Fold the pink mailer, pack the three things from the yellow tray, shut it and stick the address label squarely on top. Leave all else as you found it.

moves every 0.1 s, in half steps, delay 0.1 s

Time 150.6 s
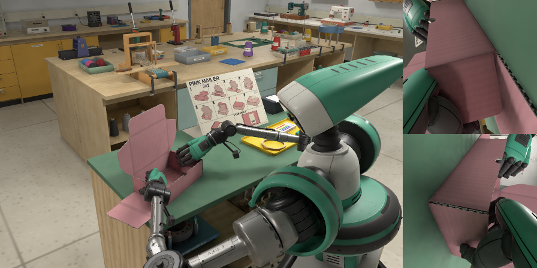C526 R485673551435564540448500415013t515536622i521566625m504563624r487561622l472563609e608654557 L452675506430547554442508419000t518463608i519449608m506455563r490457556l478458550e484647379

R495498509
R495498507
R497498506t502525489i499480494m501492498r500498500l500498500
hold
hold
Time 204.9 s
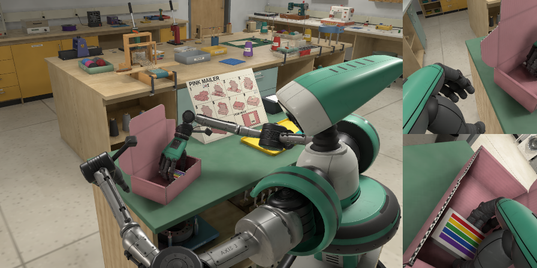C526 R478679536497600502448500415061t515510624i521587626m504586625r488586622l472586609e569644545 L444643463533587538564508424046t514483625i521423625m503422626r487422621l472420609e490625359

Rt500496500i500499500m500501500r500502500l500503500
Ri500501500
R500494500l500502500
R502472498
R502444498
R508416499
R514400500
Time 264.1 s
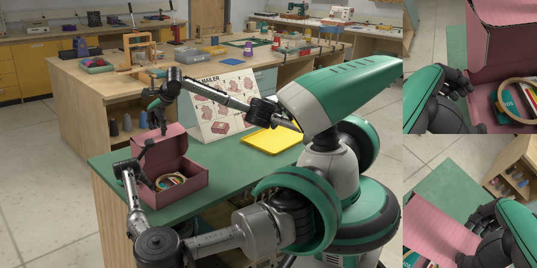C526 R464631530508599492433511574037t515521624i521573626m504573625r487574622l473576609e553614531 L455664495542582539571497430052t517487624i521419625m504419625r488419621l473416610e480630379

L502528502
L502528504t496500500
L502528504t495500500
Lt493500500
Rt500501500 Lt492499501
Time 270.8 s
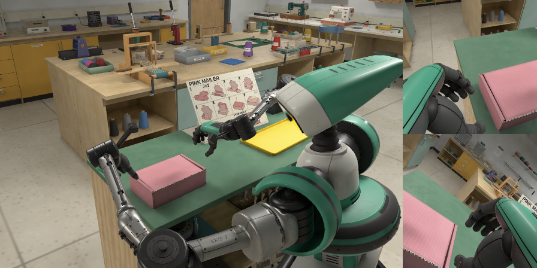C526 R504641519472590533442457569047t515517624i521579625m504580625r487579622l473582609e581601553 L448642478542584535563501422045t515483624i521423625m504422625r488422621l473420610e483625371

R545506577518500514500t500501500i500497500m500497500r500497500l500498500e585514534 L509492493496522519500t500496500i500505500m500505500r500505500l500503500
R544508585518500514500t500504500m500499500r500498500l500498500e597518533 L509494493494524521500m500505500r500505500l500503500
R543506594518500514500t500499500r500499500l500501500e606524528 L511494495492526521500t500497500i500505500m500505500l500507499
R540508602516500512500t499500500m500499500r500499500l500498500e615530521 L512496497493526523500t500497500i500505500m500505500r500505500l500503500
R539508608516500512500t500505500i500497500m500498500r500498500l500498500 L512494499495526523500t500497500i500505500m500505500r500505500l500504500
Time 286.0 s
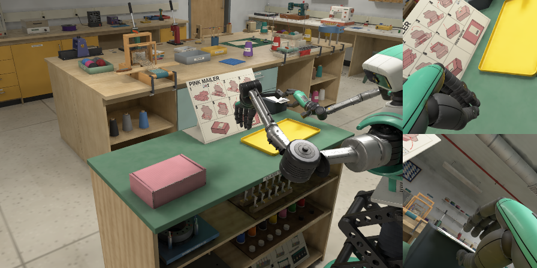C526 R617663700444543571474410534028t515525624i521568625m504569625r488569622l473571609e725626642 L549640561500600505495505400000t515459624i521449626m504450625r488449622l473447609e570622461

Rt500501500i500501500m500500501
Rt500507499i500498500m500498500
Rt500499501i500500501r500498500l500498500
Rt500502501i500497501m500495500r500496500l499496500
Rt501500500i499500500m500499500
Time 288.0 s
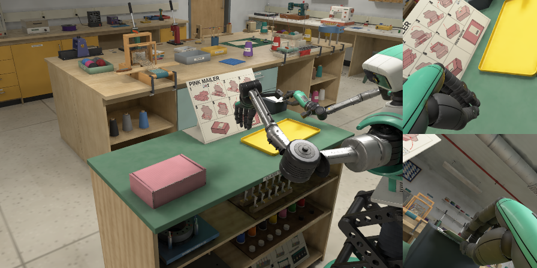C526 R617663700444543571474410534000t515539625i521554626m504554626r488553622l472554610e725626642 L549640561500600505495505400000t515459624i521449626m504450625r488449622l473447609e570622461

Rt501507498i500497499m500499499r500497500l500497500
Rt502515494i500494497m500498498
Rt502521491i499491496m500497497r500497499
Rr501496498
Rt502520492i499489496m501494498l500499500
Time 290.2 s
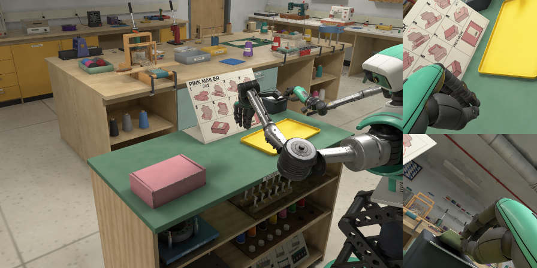C526 R617655701445545570472411536000t515542624i521552625m505553626r488548620l472550610e727623641 L548642566501600505492505400000t515459624i521449626m504450625r488449622l473447609e568622465

R495446509491500493500 L500508518500504500500
R495440509491498491500 L498506518
R496434504489500491500 L500506518500504500500
R502424498487502491500 L498506518
R511418487487500491500 L498506516500504500500
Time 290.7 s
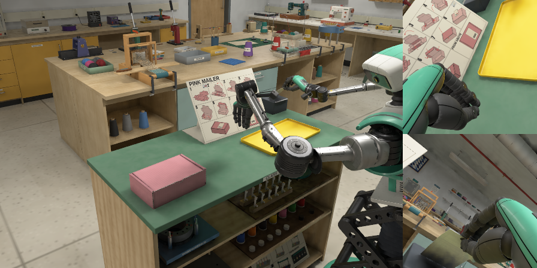C526 R616643702448554567467416542000t515542624i521552625m505553626r488548620l472550610e730620641 L548643570501600505489505401000t515459624i521449626m504450625r488449622l473447609e568623469

R528428466489500493500 L500506516
R542450447491500493500 L500506516502504502500
R538470429493498495500t502517493i499489495m500495497 L500506518502504502500
R519482423496494496500 L498504518500504500500
R485492421496490498500 L498506518
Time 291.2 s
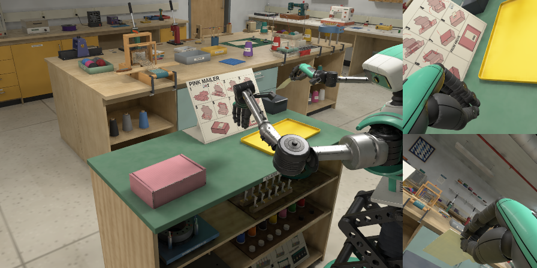C526 R622628692452562561462422549000t515542624i522552625m504553626r488548620l472550610e740619637 L548645575501600505485505401000t515459624i521449626m504450625r488449622l473447609e567624473

R455496423498484500500e483488510 L498506518500504500500
R429496424500480500500e460478519 L498508516
R417494425500480500500e447470524 L498506516500504500500
R411498426500480500500e432468524 L498508518500504500500
R409496428502482500500e426468521 L498506518
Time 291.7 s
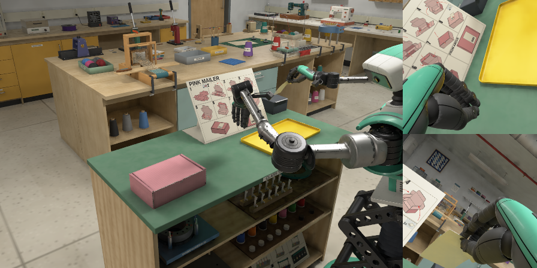C526 R609627671444564553454423544000t515542624i522552625m504553625r488548620l472550610e731614640 L547647579501600505482505402000t515459624i521449626m504450625r488449622l473447609e566624479

R411496426502484500500e420470518 L498506518500504500500
R416496421502488500500e415474514 L498506516
R424494416500492502500e414474508 L498504516500504502500
R433494411e412474502 L500504516
R439494407e411472496 L500506518502504500500
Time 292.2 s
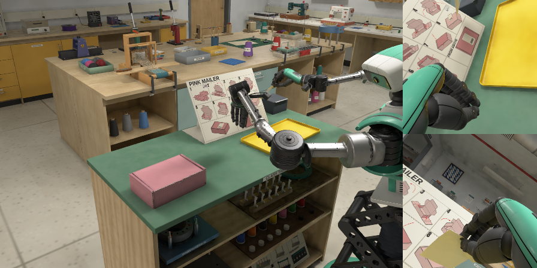C526 R589626653439563547450422538000t515542624i522552625m504553625r488548620l472550610e714609643 L546648584501600505479505402000t515459624i521449626m504450625r488449622l473447609e566625483

R443496406 L500508518500504500500
R444496404 L498508518500504500500
R446494402e407480479 L498504518500504500500
R450494399e404478469 L500506516
R452494397502500500500e407480465 L500506516500504500500
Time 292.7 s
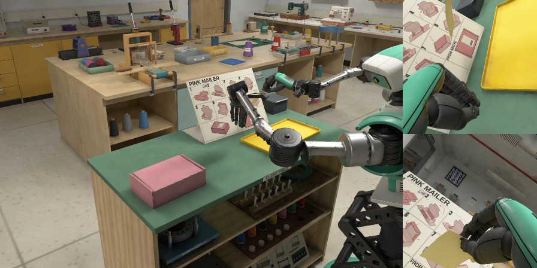C526 R573625627438563547450422539000t515542624i522552625m504553625r488548620l472550610e687602638 L546650589502600505476505403000t515459624i521449626m504450625r488449622l473447609e567625489

R455496395m500493496e409488460 L498508516
R460494400e416490456 L498504518500504500500
R474496435e446492468 L499502512
hold
hold
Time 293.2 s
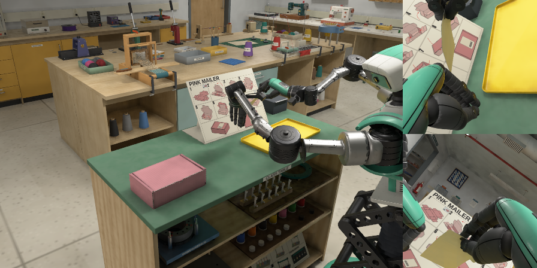C526 R565624606438563547450422538000t515542624i522552625m504553625r488548620l472550610e671600630 L546652592502600505473505404000t515459624i521449626m504450625r488449622l473447609e567625493

hold
hold
hold
hold
Rt503517494i498488495m501494497 L500498498
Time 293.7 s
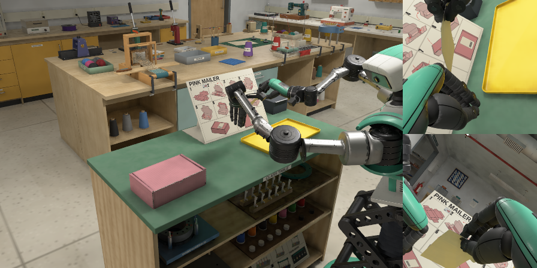C526 R565624606438563547450422538000t515542624i522552625m504553625r488548620l472550610e670600630 L546652592502600505473505404000t515459624i521449626m504450625r488449622l473447609e567625493

R502498500
hold
hold
hold
B500501500
B500505499
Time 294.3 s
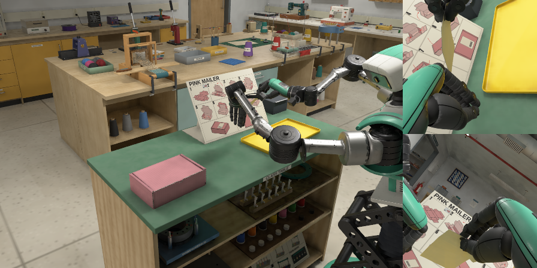C526 R565624605438563547450422538000t516542624i523552625m504553625r488548620l472550610e670600630 L546652592502600505473505404000t515459624i521449626m504450625r488449622l473447609e567625493

B500512497
B500519496
B501526495
B501532494
B501538492
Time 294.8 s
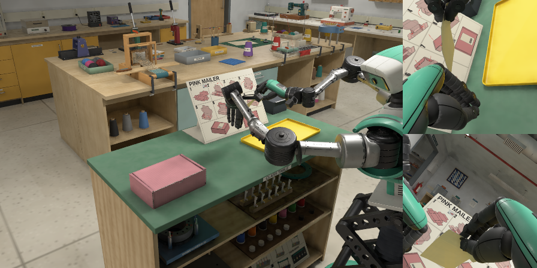C526 R560624599439563548450422539000t516542624i523552625m504553625r488548620l472550610e666600622 L540651586502600505472505404000t515459624i521449626m504450625r488449622l473447609e560625487

B501543491
B501548490
B501553489
Lt500497499 B501558488
Ri497487494 B502562487
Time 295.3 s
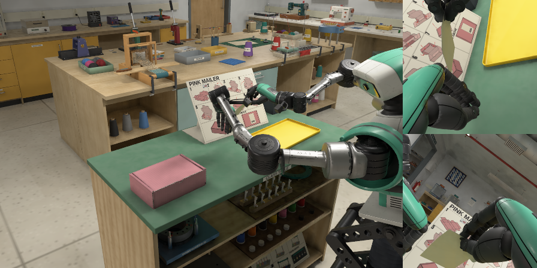C526 R547624585441563550452422541000t516542624i523552625m504553625r488548620l472550610e654600604 L527651572502600504469505405000t515459624i521449626m504450625r488449622l473447609e543625472

B502565487
B502568486
B502570486
B502572485
B502573485
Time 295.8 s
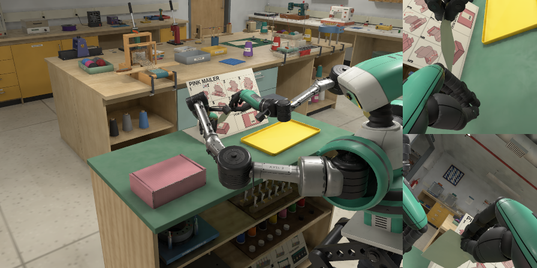C526 R528624565443563553454422543000t515542624i520552625m504553625r488548620l472550610e636600579 L508651554502600504464505407000t515459624i521449626m504450625r488449622l473447609e519625453

B502573485
B502572485
Lt501496499 B502571485
B502570485
B502568487
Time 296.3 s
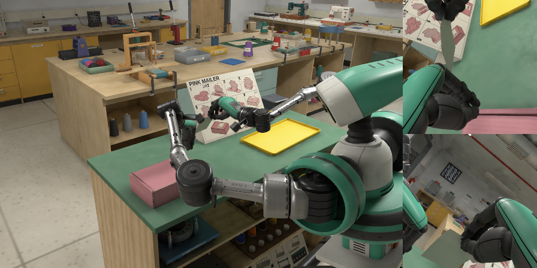C526 R510624548446563556456422545000t515542624i520552625m504553625r488548620l472550610e620600559 L489652537502600504460505409000t515459624i521449626m504450625r488449622l473447609e498625438

Lt501497499 B502565487
B502561488
B502557488
B501553489
B501548490
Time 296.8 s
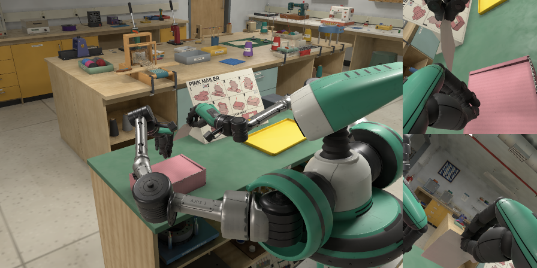C526 R489624531449563558458422547000t515542624i520552625m504553625r488548620l472550610e598600534 L468652521503600504455505411000t515459624i521449626m504450625r488449622l473447609e470625420

B501542491
B501536493
B501531494
B500524495
B500518496
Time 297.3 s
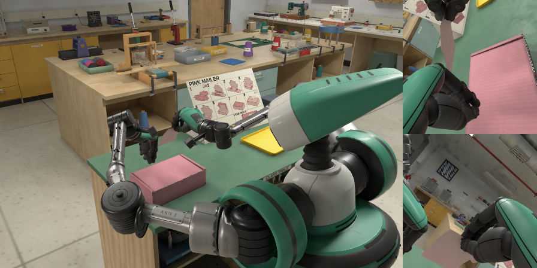C526 R478624522450563559459422548000t515542624i520552625m504553625r488548620l472550610e587600523 L457652513503600504453505412000t515459624i521449626m504450625r488449622l473447609e456625412

B500511498
hold
hold
hold
hold
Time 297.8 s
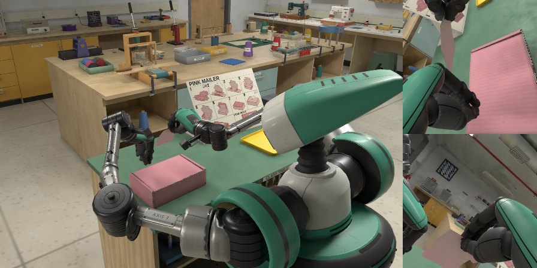C526 R477624521450563560459422548000t515542624i520552625m504553625r488548620l472550610e585600521 L455652512503600504453505412000t515459624i521449626m504450625r488449622l473447609e454625410

hold
hold
hold
hold
R498542502 L494496503
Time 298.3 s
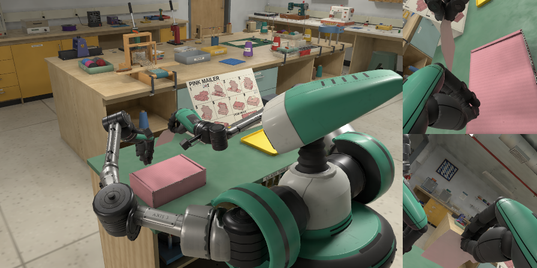C526 R477624521450563560459422548000t515542624i520552625m504553625r488548620l472550610e585600521 L455652512503600504453505412000t515459624i521449626m504450625r488449622l473447609e454625410

R496580502e482534504 L487492506
R495592505t502516494i500488495e480540504
R495568507e484532502 L494498503
R496548504e490522501
R500538500
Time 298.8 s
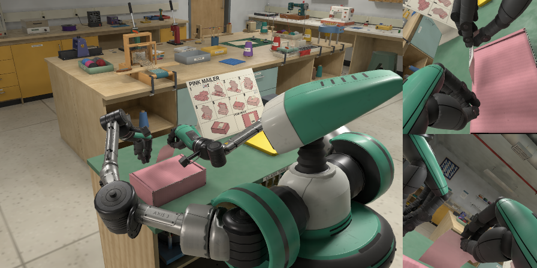C526 R476641522450563560460422548000t515542624i522552625m504553625r488548620l472550610e582607522 L453651513503600504453505412000t515459624i521449626m504450625r488449622l473447609e455624412

R504532496
R505532493
R509528489498500498500
R511528487
R512524486
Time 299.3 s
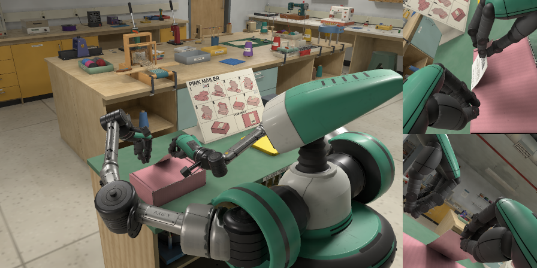C526 R477649520451564559459423549000t515542624i522552625m504553625r488548620l472550610e581611522 L453651513503600504453505412000t515459624i521449626m504450625r488449622l473447609e455624412

R512526486e494506499
R511524487
R510524485
R510522485
R511520487
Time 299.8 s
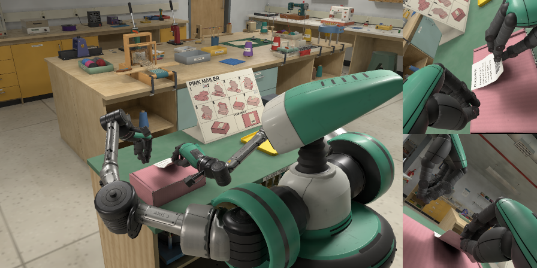C526 R480655517451564559459423549000t515542624i522552625m504553625r488548620l472550610e580614522 L453651513503600504453505412000t515459624i521449626m504450625r488449622l473447609e455625412

R507512493
hold
hold
hold
R504500498 L534510532502512502500
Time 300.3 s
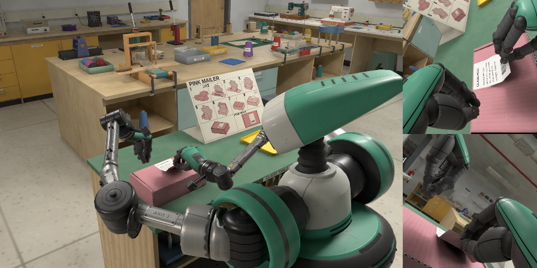C526 R481657516451564559459423549000t515542624i522552625m504553625r488548620l472550610e580615522 L453651513503600504453505412000t515459624i521449626m504450625r488449622l473447609e455625412

R505500493 L564522563503524506500
R507500493 L582530579503530506500
R505498495 L569530568503524506500
R504498496 L546530545502516504500
L523530521502508502500
